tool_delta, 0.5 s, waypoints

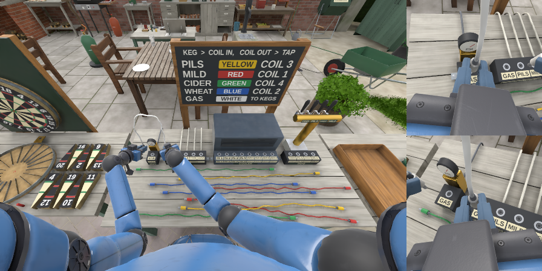R -209 688 476, -39 61 69, 87 0 49, 15. L -344 688 474, 20 60 77, 97 0 -25, 15. Base. Head 0 50. Camera 876, 0 77 64, 100 0 0

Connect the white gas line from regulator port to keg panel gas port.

R458511563499501500485 L458497565500500500485 B500500500 E500500
